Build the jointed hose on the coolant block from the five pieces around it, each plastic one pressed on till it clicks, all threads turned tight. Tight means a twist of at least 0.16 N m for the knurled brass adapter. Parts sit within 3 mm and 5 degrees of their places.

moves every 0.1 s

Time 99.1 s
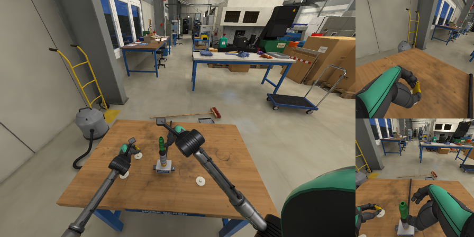C537 R492602342449583521536498593038t516520624i523573626m506573625r490540562l478539557e563606260 L443640362540571558582501443016t515468624i523439625m506437625r490460558l479460553e426602237

R543492516501507501500r500500502 L523450491500506500500t501485496i499507498m500507497e487498495
R548497521500509501500r500500502l501500502 L525449490500507500500r499499499l500499499e487497498
R549498522500510502500 L525449489500507500500e490496501
R549499522501510502500r500500502l500500501 L525449489500507500500r500498499l500499499e494496504
R549500522501509501500 L526449489500507500500e495495508
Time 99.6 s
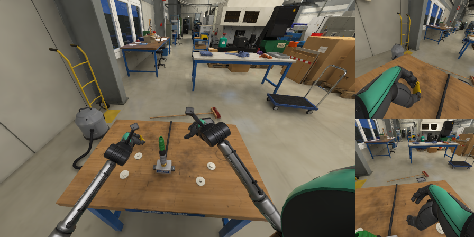C537 R517601353450581530550499587038t515520624i523573626m506573625r490540566l479539560e573605258 L456614356546571553575501434015t515468624i523439625m506437625r490458556l478458551e421601236

R549502523501510501500 L527450489500508500500
R548504524501511502500 L528451489500508500500
R543508523501512502500e507498498 L529454488500508500500
R537510520501513502500e503499499 L528459488500508500500
R525512515500511502500 L523470490500506500500
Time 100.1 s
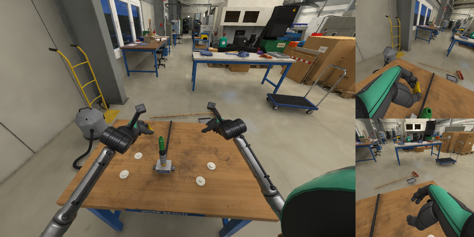C538 R539604364454579541566500575038t515520624i523573626m506573625r490540566l478539560e577603256 L471591350552572547566502424015t515468624i523439625m506437625r490457556l478458551e422598243

R512511509500508501500 L517480493500505499500
R503507504501505500500 L509490496
hold
hold
hold
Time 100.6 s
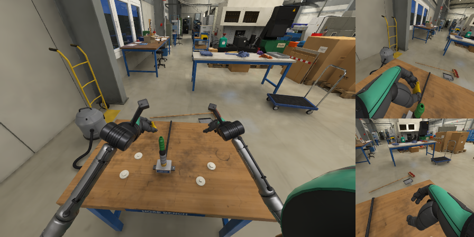C538 R541606366456579544571500571038t515520624i523573626m506573625r490540566l478539560e576604256 L474587348554571545563501422015t515468624i523439625m506437625r490457556l478458551e423597245

L511502494500500503500
R500500500 L520505488500500506500t500485495
L521510488500500507500
L515513491499500505500
L508514495e500501497
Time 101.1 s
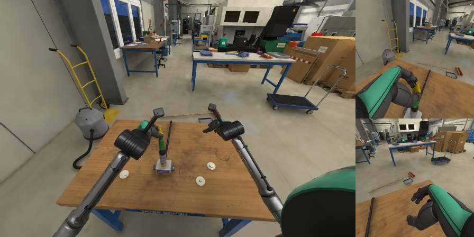C537 R540607366456579544571500571038t515520624i523573626m506573625r490540566l478539560e575604256 L481592343548576544563506422015t515468624i523439625m506437625r490457556l478458551e426599244

L502511498
L499506500
L499504500
hold
hold
L500507500t500480493i499510497m500511496
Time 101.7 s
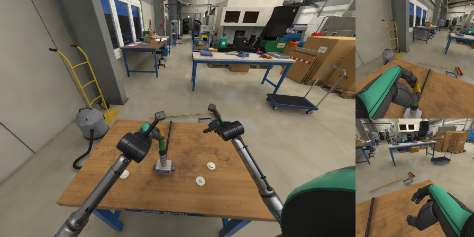C537 R540607366456579544570500571038t515520624i523573626m506573625r490540566l478539560e575604256 L482594343548576545563506422015t515468624i524439625m506436625r490457556l478458551e425599244

L500511500t501478492i498511496m499512495
L500513500
L500515500
L500517501
L500519501498500501500t501477491m500511496
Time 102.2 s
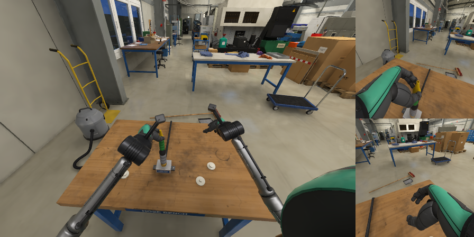C537 R540607367456579544570500571038t515520624i523573626m506573625r490540566l478539560e576604256 L482596344548575545563507422015t517467624i524438625m506437625r490457556l478458551e425600243

L500516501
hold
hold
hold
L500507501
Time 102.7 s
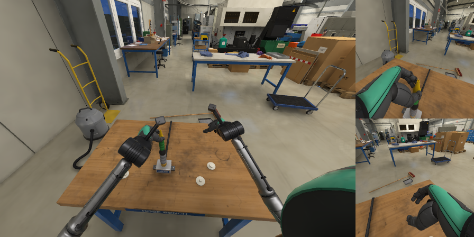C537 R540607367456579544570500571038t515520624i523573626m506573625r490540566l478539560e575604256 L482597344548575546562508422015t519466624i524437625m506436625r490457556l478458551e425600242

L500501501
L500498502
L500496502
hold
L500497500
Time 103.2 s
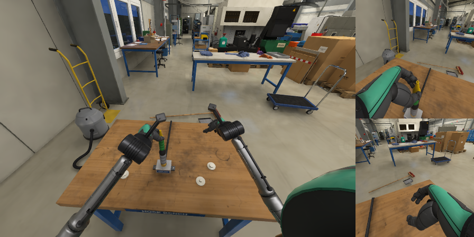C538 R541607366456579544570500571038t515520624i523573626m506573625r490540566l478539560e576604255 L482596343547576544563506422015t517466624i523438625m506436625r490457556l478458551e426599243

Lt502478491
hold
Lt502483494i499509497m500509497
L500499499t501494498i500503499m500503499
L500500499t500501500i500499500m500499500
Li500498500m500498500
Lt500501500i500498500m500498500
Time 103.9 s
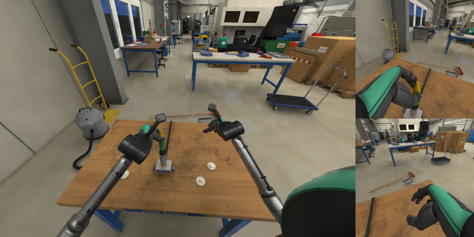C537 R541607366456579544570500571038t515520624i523573626m506573625r490540566l478539560e576604256 L482596343548576544563506422019t517469624i524436625m506434625r490457556l478458551e426600243

Lt500501500i500498500m500498500
L499499499t500506500i500495500m500495500r500501501l500501501
L495493496t499508500i500493500m500493500r500503503
L490485491m500496500r500502506l501502505
L485480487m500499500l501501504
L480478485499500501500r500500503e484495497
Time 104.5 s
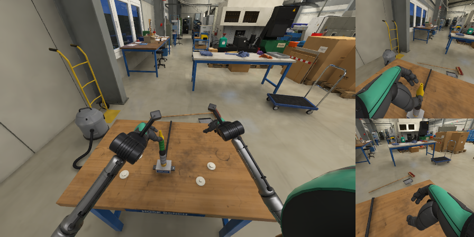C538 R540607366456579544570500571038t515520624i523573626m506573625r490540566l478539560e576604255 L478590340548576544563506422034t516477624i524429625m506428625r490460561l479460555e424599242

L470483484r500500502l501501503e477495490
L460488484r500500502e472496481
L457494483r500500502l500501502e471497475
L459495485r500500502l500500502e473495474
L468497489e479495479
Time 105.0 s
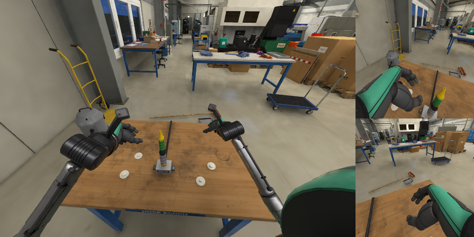C537 R541607366456579544570500571038t515520624i523573626m506573625r490540566l478539560e576604256 L459585332547577544563506422034t516477624i524429625m506428625r491460565l479461558e411597233

L478498493r500500501
L489499496500500500500
hold
L500500500
hold
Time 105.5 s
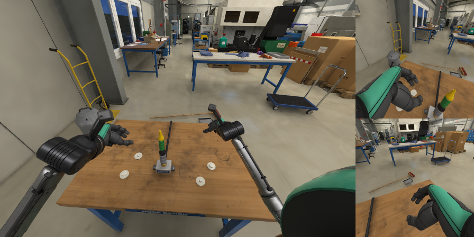C537 R540607366456579544570500571038t515520624i523573626m506573625r490540566l478539560e576604256 L453584330547577544563506422034t516477624i524429625m506428625r491460566l479461559e407596229

hold
hold
hold
hold
hold
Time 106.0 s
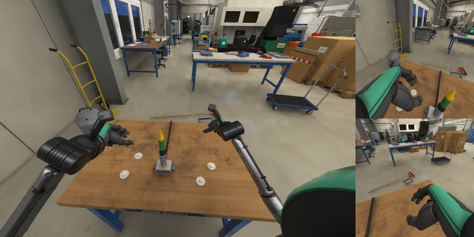C537 R541607366456579544570500571038t515520624i523573626m506573625r490540566l478539560e576604256 L453584330547577544563506422034t516477624i524429625m506428625r491460566l479461559e407596229

done
